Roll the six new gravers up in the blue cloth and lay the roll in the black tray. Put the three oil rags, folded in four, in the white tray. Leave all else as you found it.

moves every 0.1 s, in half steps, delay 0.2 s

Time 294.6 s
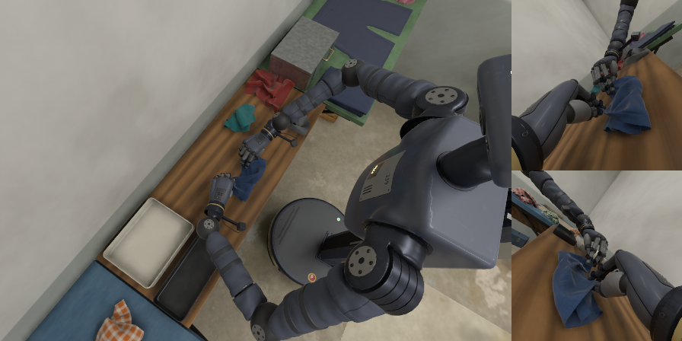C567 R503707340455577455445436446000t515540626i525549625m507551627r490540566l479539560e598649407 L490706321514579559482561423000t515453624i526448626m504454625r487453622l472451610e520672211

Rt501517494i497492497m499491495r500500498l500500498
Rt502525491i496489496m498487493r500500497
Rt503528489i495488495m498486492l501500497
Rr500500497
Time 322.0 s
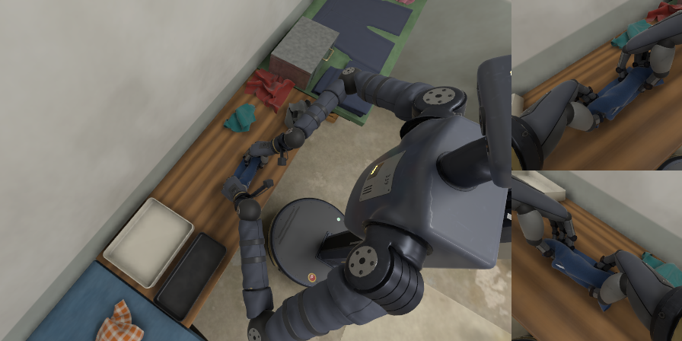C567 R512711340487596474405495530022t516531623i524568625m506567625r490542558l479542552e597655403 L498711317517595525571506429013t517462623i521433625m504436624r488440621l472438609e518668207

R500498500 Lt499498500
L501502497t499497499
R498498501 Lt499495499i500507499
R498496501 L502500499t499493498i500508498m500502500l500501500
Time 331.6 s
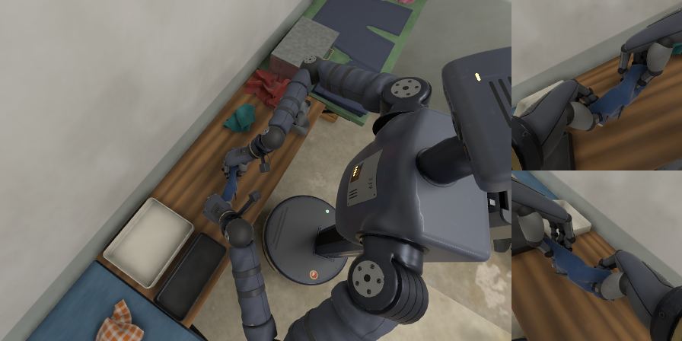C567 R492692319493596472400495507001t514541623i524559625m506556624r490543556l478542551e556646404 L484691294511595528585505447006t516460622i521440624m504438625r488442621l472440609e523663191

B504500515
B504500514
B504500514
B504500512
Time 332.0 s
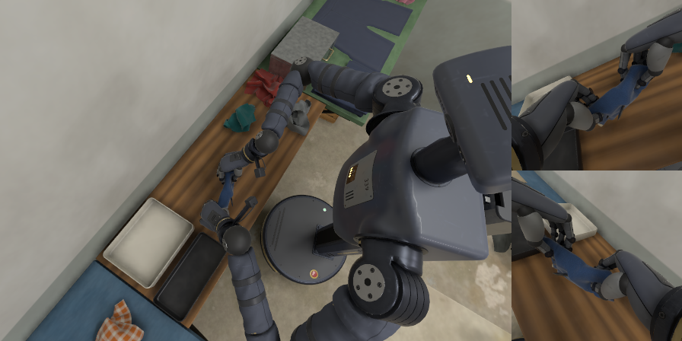C567 R488692315494596471400495502001t514541623i524559625m506556624r490543556l478542551e548646402 L482692289510595528587505451006t516460622i521440624m504438625r488442621l472440609e525663188

B503500510
B502500507
B501500505
hold
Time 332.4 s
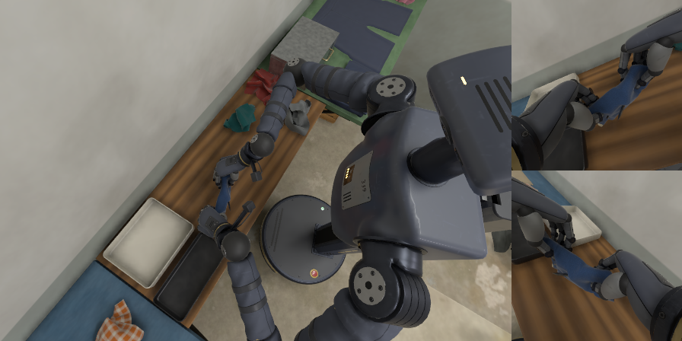C567 R486692311496596471400495499001t514541623i524559625m506556624r490543556l478542551e544646401 L480692285509595528589505454006t516460622i521440624m504438625r488442621l472440609e527663186

B501500502
B501500504
B501500506
B502500508
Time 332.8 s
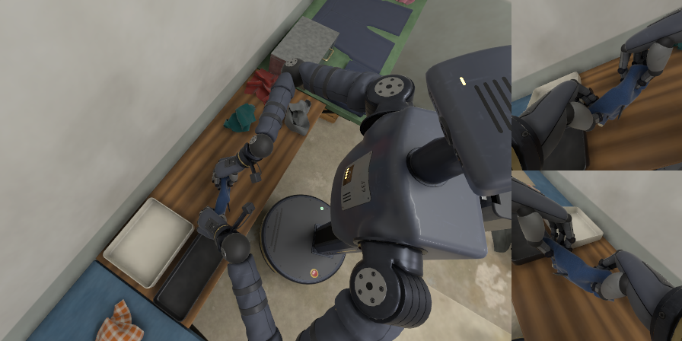C567 R485692310496596471400495498001t514541623i524559625m506556624r490543556l478542551e542646400 L480691285509595529589505455006t516460622i521440624m504438625r488442621l472440609e527663186

B503500510
B504500512
B505500514
B505500515
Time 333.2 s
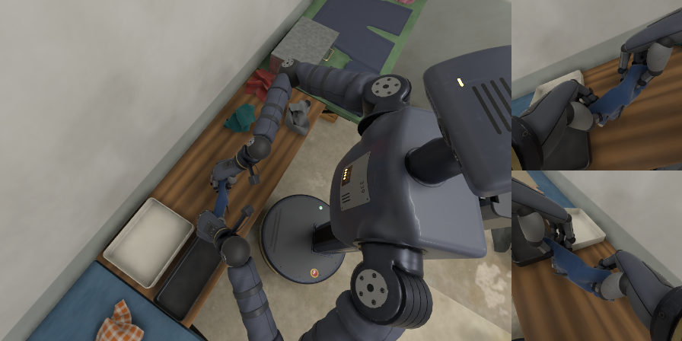C567 R484692307496596471400495495001t514541623i524559625m506556624r490543556l478542551e537646399 L479692281508595529590505458006t516460622i521440624m504438625r488442621l472440609e529663184

B505500515
B505500516
B505500516
B504500516
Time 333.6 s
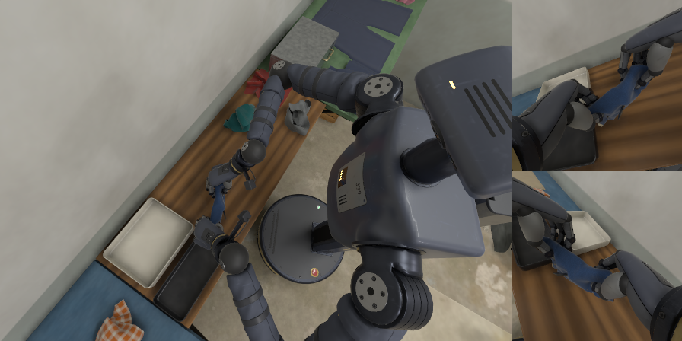C567 R481692302498596471401495490001t514541623i524559625m506556624r490543556l478542551e530646396 L477692276507595529592505462006t516460622i521440624m504438625r488442621l472440609e532663181

B504500515
B504500514
B504500512
B503500510
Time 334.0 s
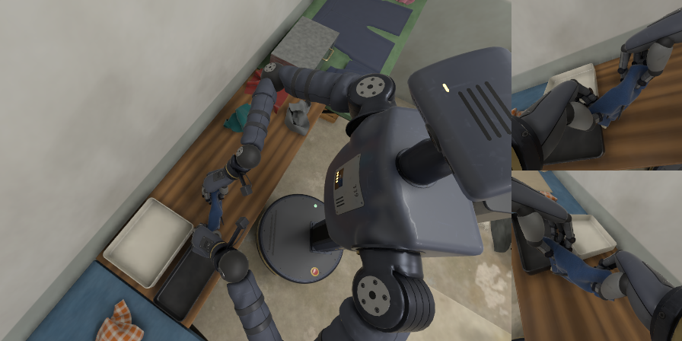C567 R478692297499596471401495485001t514541623i524559625m506556624r490543556l478542551e523646393 L476692271505595529594505467006t516460622i521440624m504438625r488442621l472440609e535663178

B502500508
B502500506
Lt500499500
B501500502
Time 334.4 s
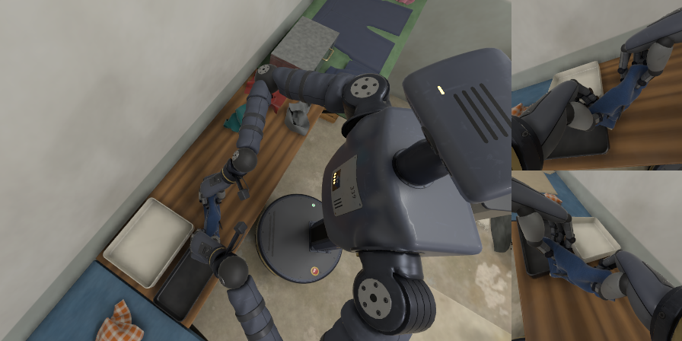C567 R476692294500596471402495483001t514541623i524559625m506556624r490543556l478542551e519646392 L475692268504595530595505469006t516461622i521440624m504438625r488442621l472440609e537663177

B501500505
B502500509
B503500510
B502500507
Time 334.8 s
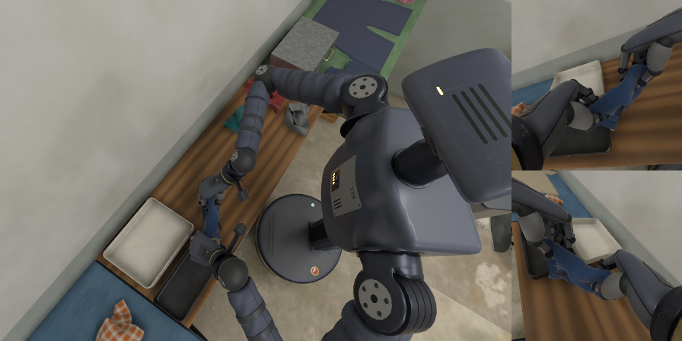C567 R476692292500596471402495481001t514541623i524559625m506556624r490543556l478542551e517646390 L475692266504595530595505470007t516461623i521440624m504438625r488442621l472440609e538663176

hold
hold
hold
hold
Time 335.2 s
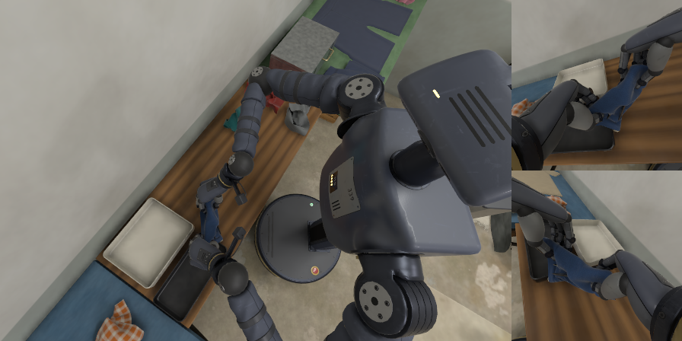C567 R475692290501596471402495480001t514541623i524559625m506556624r490543556l478542551e515646390 L474692264504595530596505472007t516461623i521440624m504438625r488442621l472440609e539663176

hold
hold
hold
hold
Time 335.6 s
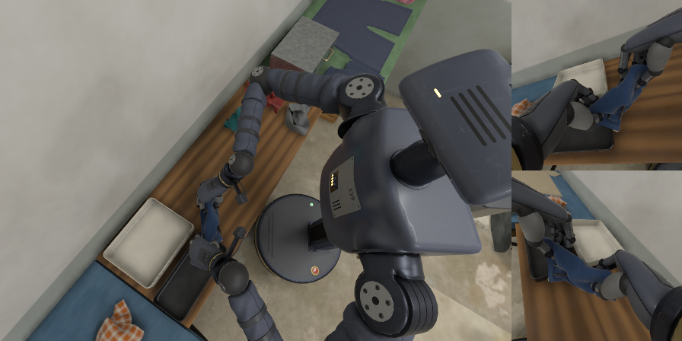C567 R475692290501596471402495480001t514542623i524559625m506556624r490543556l478542551e515646390 L474692264504595530596505472007t516461623i521440624m504438625r488442621l472440609e539663176

hold
hold
hold
hold
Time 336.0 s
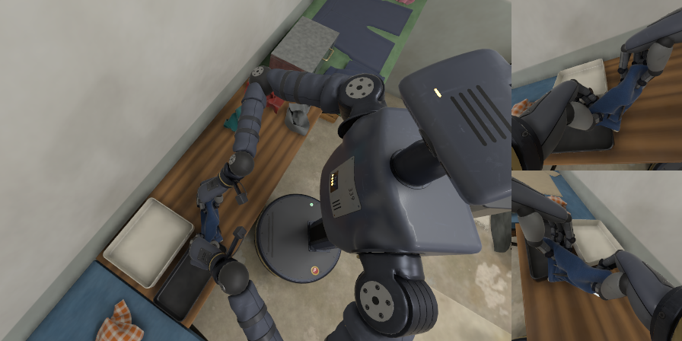C567 R475692290501596471402495480001t514542623i524559625m506556624r490543556l478542551e515646390 L474692264504595530596505472007t516461623i521440624m504438625r488442621l472440609e539663176

hold
hold
L500492500
L500486500
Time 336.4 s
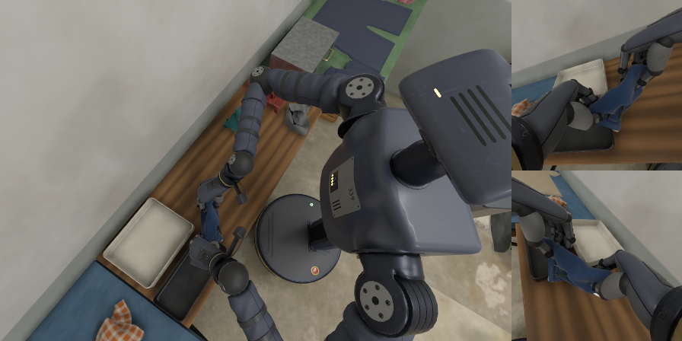C567 R475692290501596471402495480001t514542623i524559625m506556624r490543556l478542551e515646390 L474692264504595530596505472007t516461623i521440624m504438625r488442621l472440609e539663176

L500484500
L500484500
hold
hold
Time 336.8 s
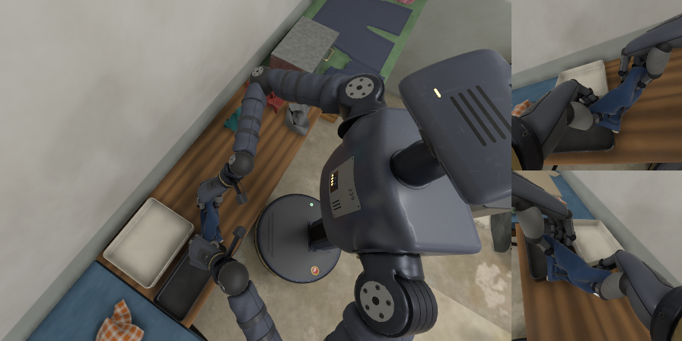C567 R475692290501596471402495480001t514542623i524559625m506556624r490543556l478542551e515646390 L474689264503595530596505472006t516461623i521440624m504438625r488442621l472440609e538662176

hold
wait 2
B500500499
B499500496
B498500493
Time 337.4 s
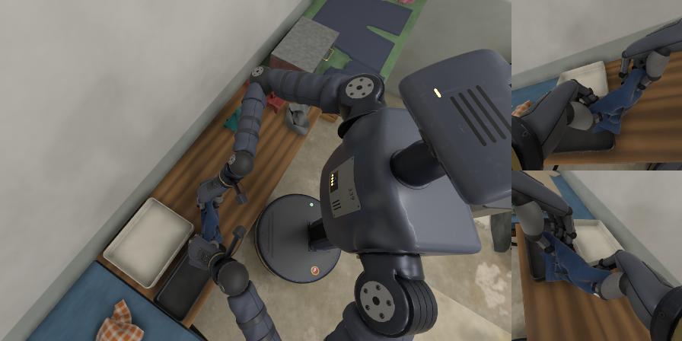C567 R475692290501596471402495480001t514542623i524559625m506556624r490543556l478542551e515646390 L474688264504595530596505472006t516461623i521440624m504438625r488442621l472440609e538662176

L503498501 B497500490
B496500488
B496500487
B496500486
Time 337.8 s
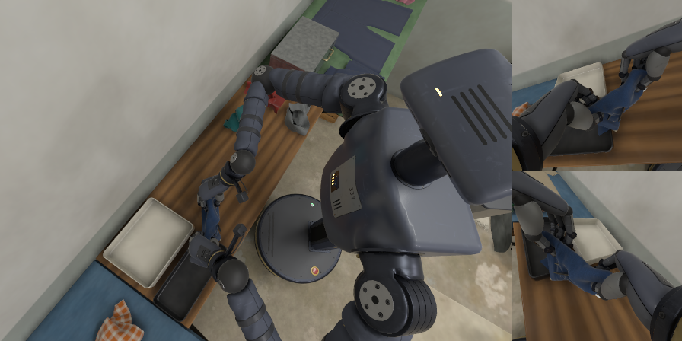C567 R476692293500596471402495482001t514542623i524559625m506556624r490543556l478542551e519646392 L475688267504595530595505470006t516461623i521440624m504438625r488442621l472440609e536662177

B495500485
B495500484
B495500483
B495500483
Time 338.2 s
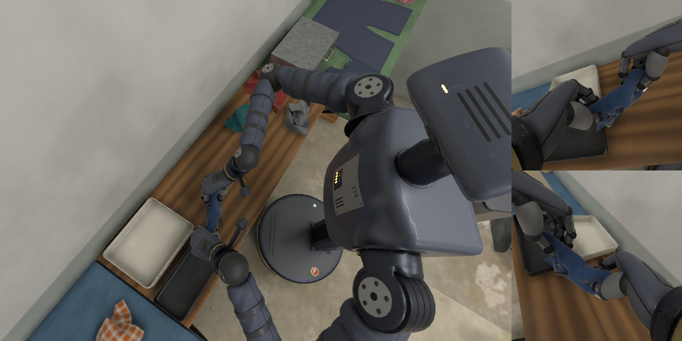C567 R479692298499596471401495487001t514542623i524559625m506556624r490543556l478542551e526646395 L476688272506595529594505466006t516461623i521440624m504438625r488442621l472440609e533662180

B495500485
B496500486
B496500487
B496500488
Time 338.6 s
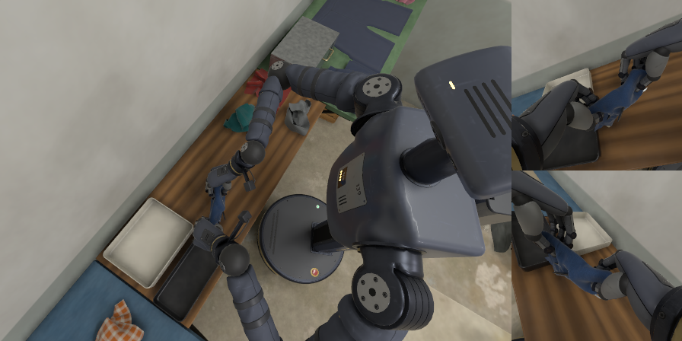C567 R482692304498596471401495491001t514542623i524559625m506556624r490543556l478542551e534646398 L478688278507595529592505461006t516461623i521440624m504438625r488442621l472440609e530662182

B497500491
B498500493
B499500496
B499500497
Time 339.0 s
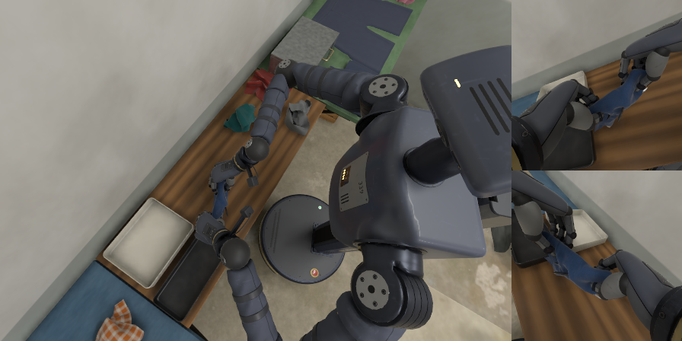C567 R484692307496596471400495495001t514542623i524559625m506556624r490543556l478542551e538646399 L479688281508595529591505458006t516461623i521440624m504438625r488442621l472440609e528662184

B497500491
B493500477
R503498503 B488500461
L503498503 B484501448
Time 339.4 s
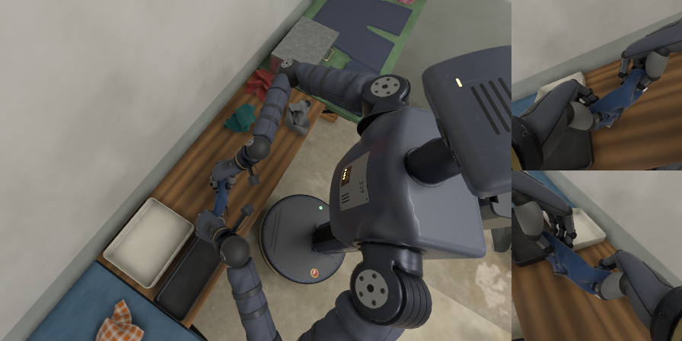C567 R485692309496596471400495497001t514542623i524559625m506556624r490543556l478542551e544646401 L480688284509595529590505456006t516461623i521440624m504438625r488442621l472440609e526662186

B482501439
L501498502 B481501436
R500500500 L500498500 B481501438
B483501446
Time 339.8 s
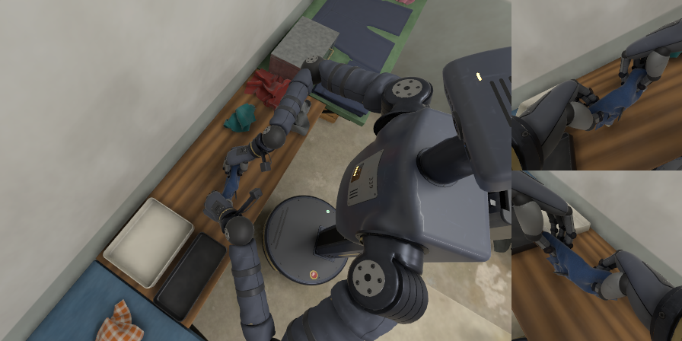C567 R498692326491596472401495514001t514541623i524559625m506556624r490543556l478542551e573646407 L488688302513595527581505441006t516461623i521440624m504438625r488442621l472440609e516662199

B487501458
B492500474
R497500499
R495500498 L494502496
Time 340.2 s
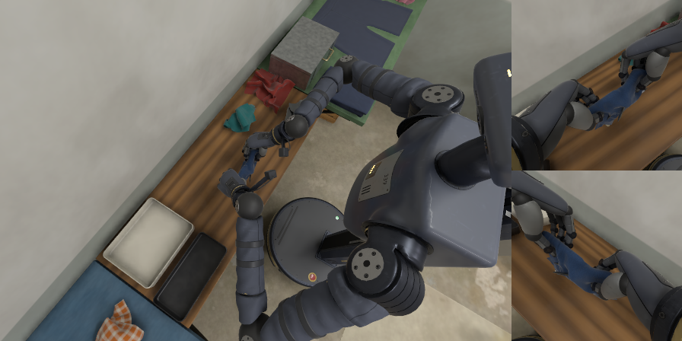C567 R512692340486596474405495529001t514541623i524559625m506556624r490543556l478542551e595646407 L499688317517596524571505429006t516461623i521440624m504438625r488442621l472440609e511662209

R497500497
hold
hold
L503498501
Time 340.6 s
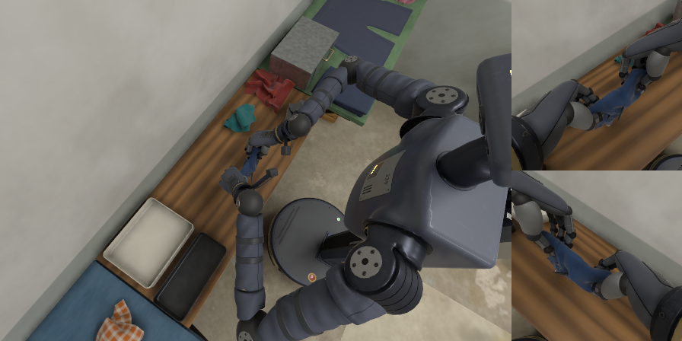C567 R512692339487596474405495529001t514541623i524559625m506556624r490543556l478542551e595646407 L498688317517595524571505429006t516461623i521440624m504438625r488442621l472440609e511662209

hold
hold
hold
hold
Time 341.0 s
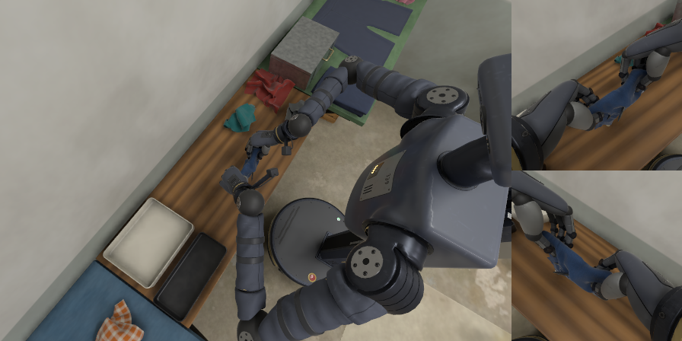C567 R512692339487596474405495529001t514541623i524559625m506556624r490543556l478542551e595646407 L498688317517595524571505429006t516461623i521440624m504438625r488442621l472440609e511662209

hold
hold
hold
hold
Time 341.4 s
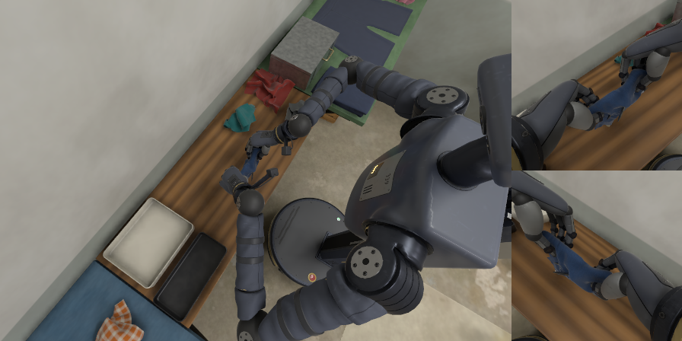C567 R512692339487596474405495529001t514541623i524559625m506556624r490543556l478542551e595646407 L499688317517595524571505429006t516461623i521440624m504438625r488442621l472440609e511662209

hold
hold
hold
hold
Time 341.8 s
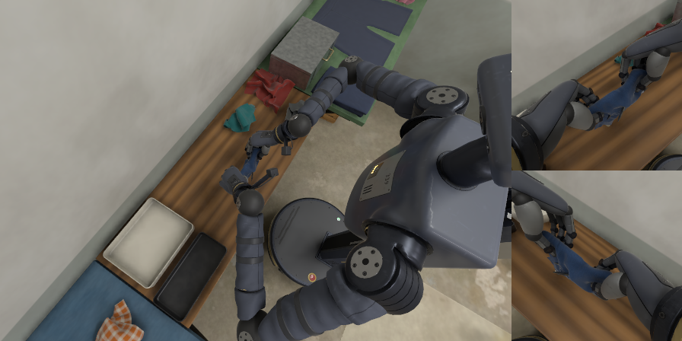C567 R512692339487596474405495529001t514541623i524559625m506556624r490543556l478542551e595646407 L499688317517595524571505429006t516461623i521440624m504438625r488442621l472440609e511662209

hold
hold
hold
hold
